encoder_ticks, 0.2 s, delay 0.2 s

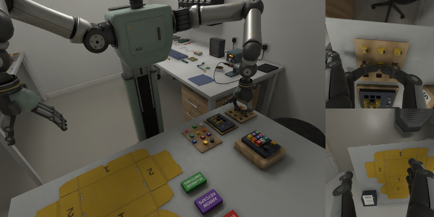R joints -7 126 -1 105 -70 32 23, 420 -525 263, 0 0 -100, 0 100 0, 126, tips 0 -75 145, 23 74 147, 0 74 147, -23 74 147. L joints 100 54 -123 107 -64 -2 -38, 480 316 19, 1 0 -100, 100 1 1, 3, tips 0 11 129, 23 -96 135, 0 -10 131, -23 -98 133. Torso joints 714. Base. Camera 998 -339 603, -76 33 -56, 46 88 -10
1963,3480,2040,3240,1247,2408,2305,126,0,-75,145,23,74,147,0,74,147,-23,74,147,3189,2658,648,3269,1318,2028,1619,3,0,11,129,23,-96,135,0,-10,131,-23,-98,133,714,0,0,2048

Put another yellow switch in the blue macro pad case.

1963,3480,2040,3240,1247,2408,2305,126,0,-75,145,23,74,147,0,74,147,-23,74,147,3186,2657,647,3266,1321,2028,1615,0,0,8,129,23,-103,129,0,-7,130,-23,-103,129,714,0,0,2048
